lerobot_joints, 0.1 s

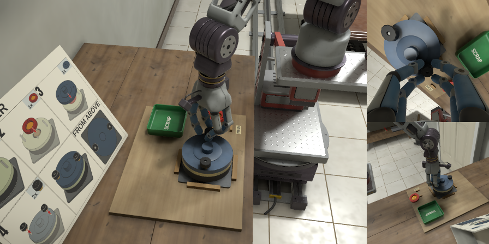R joints 37 30 105 0 45 93, 735 -320 91, 0 1 -100, -64 -77 -1, 13, tips 19 -14 146, 18 15 147, -18 15 147, -18 -15 146. Torso joints 351. Base. Camera 1399 -283 720, -73 -11 -67, -15 99 0
{"j1.pos": 36.6, "j2.pos": 29.7, "j3.pos": 105.2, "j4.pos": 0.5, "j5.pos": 45.2, "j6.pos": 92.8, "grip.pos": 11, "thumb_x.pos": 18.8, "thumb_y.pos": -14.4, "thumb_z.pos": 146.5, "index_x.pos": 18.4, "index_y.pos": 14.8, "index_z.pos": 146.6, "middle_x.pos": -18.4, "middle_y.pos": 14.8, "middle_z.pos": 146.7, "ring_x.pos": -18.4, "ring_y.pos": -14.7, "ring_z.pos": 146.5, "t1.pos": 351.1, "forward.pos": 0.0, "left.pos": 0.0, "turn_left.pos": 0.0}

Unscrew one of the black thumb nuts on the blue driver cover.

{"j1.pos": 36.6, "j2.pos": 29.8, "j3.pos": 105.1, "j4.pos": 0.2, "j5.pos": 45.5, "j6.pos": 123.5, "grip.pos": 11, "thumb_x.pos": 18.7, "thumb_y.pos": -14.4, "thumb_z.pos": 147.2, "index_x.pos": 18.4, "index_y.pos": 14.2, "index_z.pos": 147.0, "middle_x.pos": -18.4, "middle_y.pos": 14.5, "middle_z.pos": 146.6, "ring_x.pos": -18.4, "ring_y.pos": -14.7, "ring_z.pos": 147.1, "t1.pos": 351.1, "forward.pos": 0.0, "left.pos": 0.0, "turn_left.pos": 0.0}
